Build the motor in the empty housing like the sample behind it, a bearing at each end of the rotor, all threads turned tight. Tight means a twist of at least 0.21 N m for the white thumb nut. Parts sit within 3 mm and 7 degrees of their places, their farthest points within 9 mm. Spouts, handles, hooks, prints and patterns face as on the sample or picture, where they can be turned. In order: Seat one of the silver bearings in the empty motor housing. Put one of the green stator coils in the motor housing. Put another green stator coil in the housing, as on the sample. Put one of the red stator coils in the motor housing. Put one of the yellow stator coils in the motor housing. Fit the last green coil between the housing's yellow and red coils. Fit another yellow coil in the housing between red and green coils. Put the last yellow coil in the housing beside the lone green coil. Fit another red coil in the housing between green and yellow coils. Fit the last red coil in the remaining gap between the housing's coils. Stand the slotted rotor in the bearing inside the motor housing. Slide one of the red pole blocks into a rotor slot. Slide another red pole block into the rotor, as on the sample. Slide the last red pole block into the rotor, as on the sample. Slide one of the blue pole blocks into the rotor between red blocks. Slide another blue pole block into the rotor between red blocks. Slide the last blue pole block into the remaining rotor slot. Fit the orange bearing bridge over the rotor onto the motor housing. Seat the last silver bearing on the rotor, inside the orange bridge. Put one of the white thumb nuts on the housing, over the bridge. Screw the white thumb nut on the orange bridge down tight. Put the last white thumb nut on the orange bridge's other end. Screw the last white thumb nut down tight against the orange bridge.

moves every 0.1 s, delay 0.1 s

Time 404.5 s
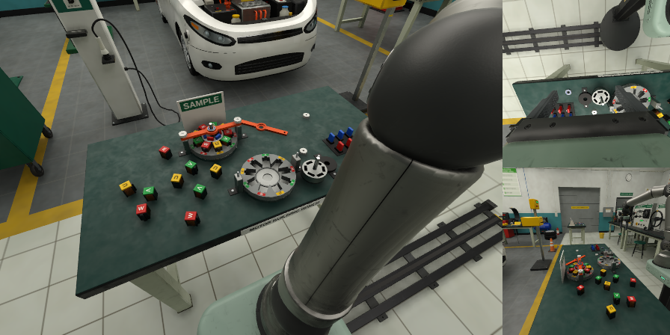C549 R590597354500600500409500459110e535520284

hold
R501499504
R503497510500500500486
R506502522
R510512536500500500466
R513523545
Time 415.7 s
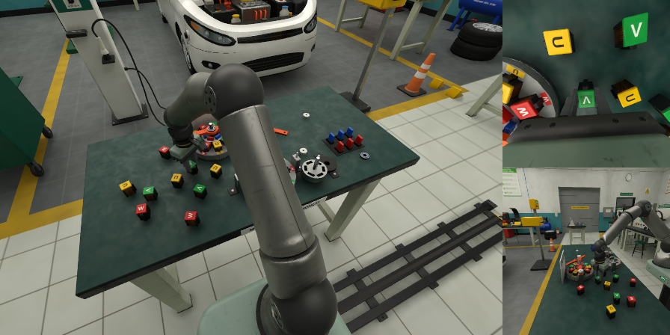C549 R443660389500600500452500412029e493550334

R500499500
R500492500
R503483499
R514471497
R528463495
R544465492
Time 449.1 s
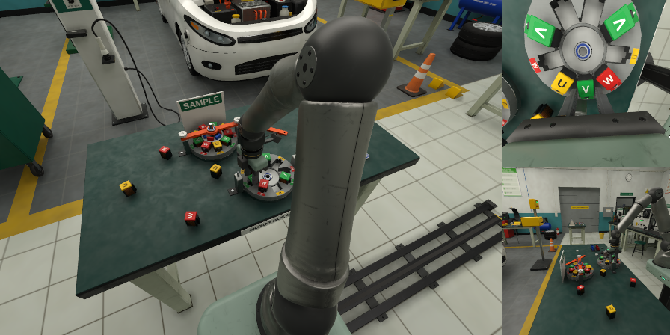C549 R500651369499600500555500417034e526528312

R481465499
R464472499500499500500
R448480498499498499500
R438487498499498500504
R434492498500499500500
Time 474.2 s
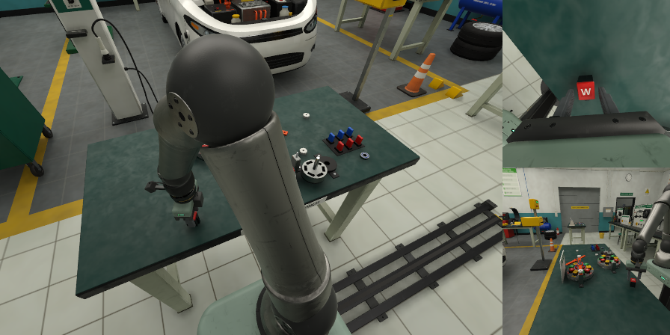C549 R454659335500600500500500600046e493528297

R501501500500500500460
R500500500500500500468
hold
R500499500
R501492501
R503482502
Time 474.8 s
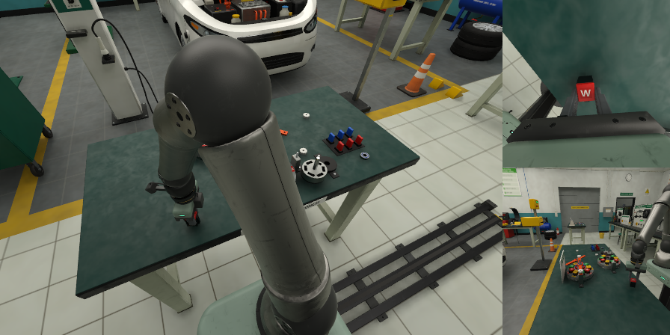C549 R454660335500600500500500600029e493528298

R510468506500499500500
R519457512500498500500
R531455519500498500500
R540460525500497500500
R547468529500496500500
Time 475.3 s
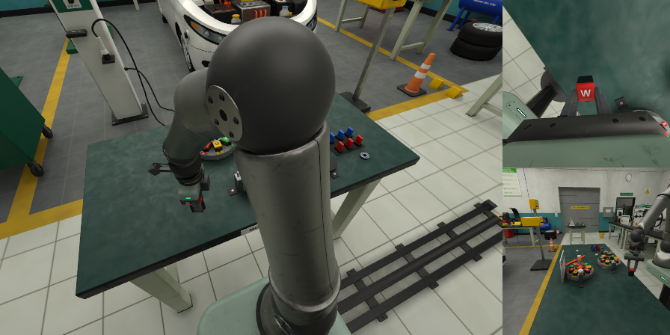C549 R463642340500600500498500600029e506522289

R551475531500495500500
R553482533500495500500
R554487534500495499500
R554491534501496499500
R554496533501496500500
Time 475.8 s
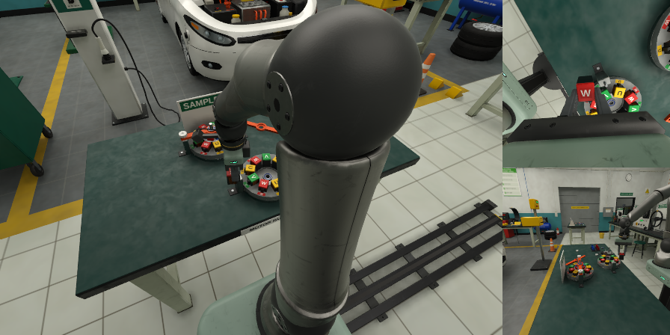C549 R491629357500600499489500599029e516520287

R555501534500495500500
R555506534500495500500
R553513533500495500500
R550520531500495499500
R539530525501497499500
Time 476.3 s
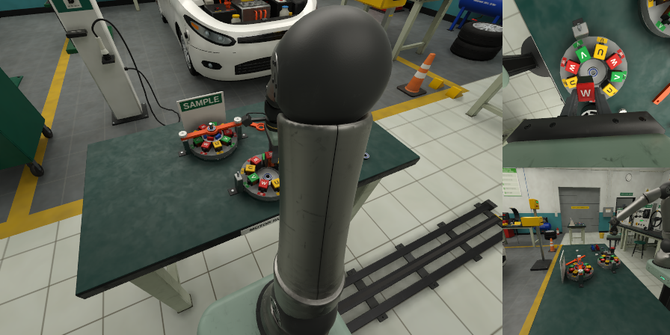C549 R521632376499600500480500598029e517524301

R527536516501498500500
R513531508
R503521503
R500510499
hold
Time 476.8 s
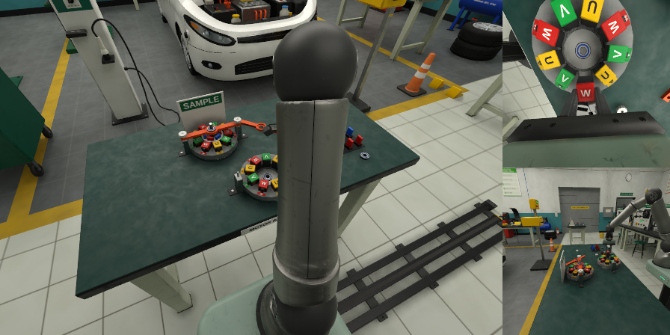C549 R534647384500600500476500597029e519531316

R499500500
hold
hold
hold
R500504500
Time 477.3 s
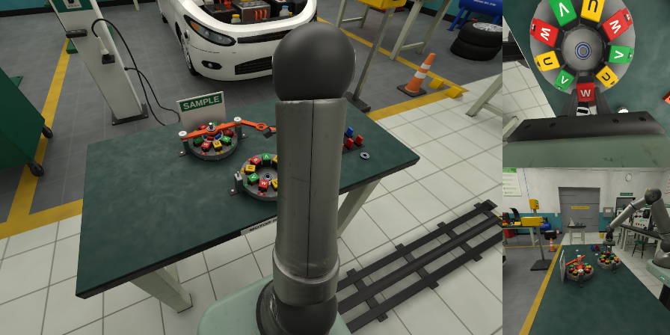C549 R533648384500600500477500597029e519531317

R500510500
R500513500
R500513500500499500500
R500514500
R500514500
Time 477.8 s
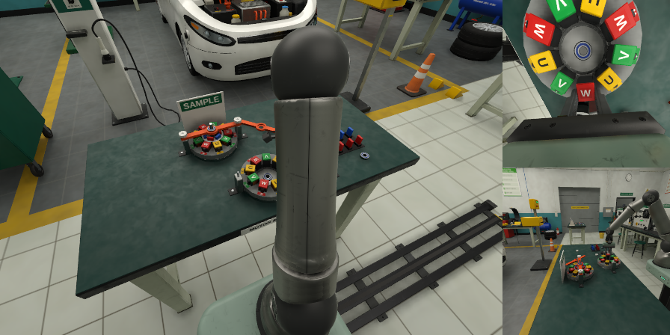C549 R534654384500600500476500597029e518533320

hold
R500504500
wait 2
R500502500
R500501500500500500510
R500501500500500500505
hold
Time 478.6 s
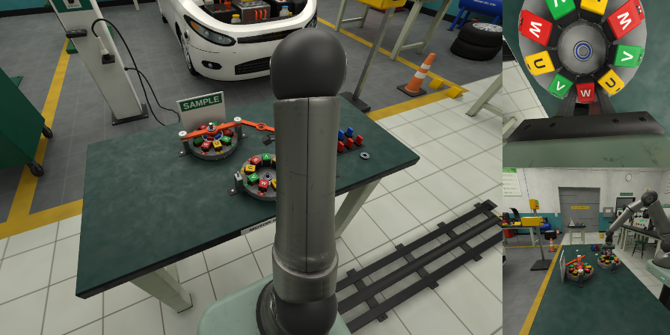C549 R533656384500600500476500597039e518534322

hold
R500498500
R500491500
R501482500
R503466500
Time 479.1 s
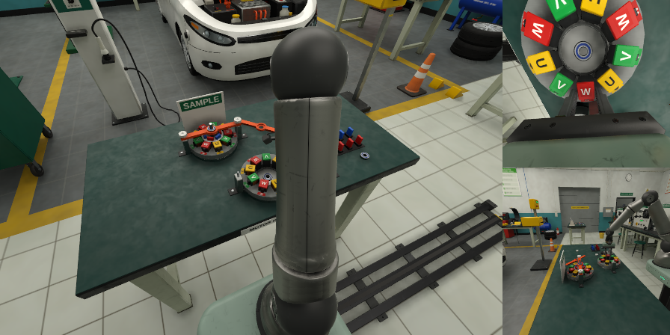C549 R534654384500600500476500597034e518533321

R509454500500501500500
R526454500
R542464500500502500500
R550483500
R549500500500502500500
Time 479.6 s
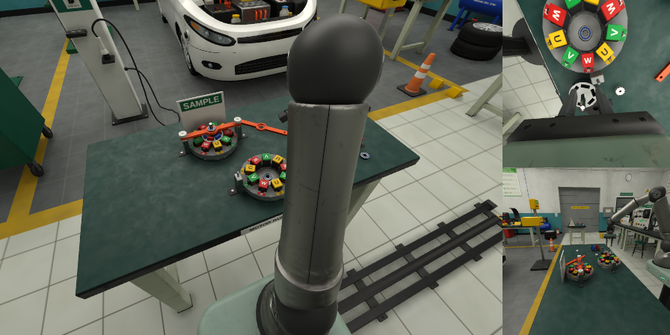C549 R547633384500600501478499598034e522527310

R533511500
R516515500
R505510500
hold
hold
